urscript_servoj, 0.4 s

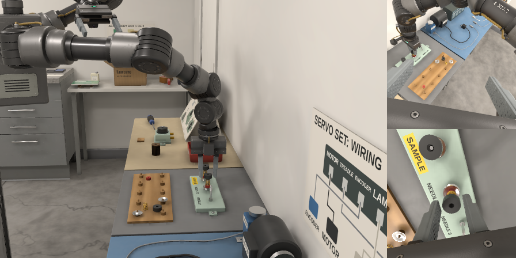R joints 93 34 -127 72 -56 13 -119, 594 -382 876, 0 0 -100, 94 -34 0, 34. L joints 113 11 -61 134 -64 -6 -32, 321 -107 1310, 16 -80 -58, -98 -20 0, 110. Torso joints 793. Camera 112 -1526 1389, 34 90 -28, 94 -35 1
servoj([1.6277, 0.5943, -2.2234, 1.2617, -0.9848, 0.2183, -2.0734]) # right
rq_move(176) # right
servoj([1.9664, 0.1955, -1.0655, 2.3410, -1.1157, -0.1035, -0.5567]) # left
rq_move(0) # left
set_torso([0.793])

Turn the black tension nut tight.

servoj([1.6262, 0.5931, -2.2232, 1.2587, -0.9844, 0.2192, -2.0725]) # right
rq_move(218) # right
